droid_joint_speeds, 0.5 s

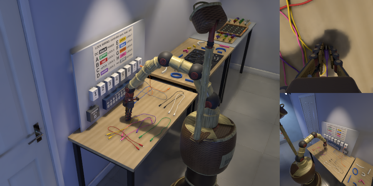R joints -23 31 35 78 10 33 -67, 608 267 25, 2 10 -99, 99 -15 0, 14. Torso joints 239. Base. Camera -832 1452 1453, 62 -57 -54, -67 -74 1

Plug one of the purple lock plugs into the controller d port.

[0.06, -0.05, 0.03, 0.05, 0.01, -0.03, -0.08, 0.90, 0.000, 0.000, 0.000, 0.000]
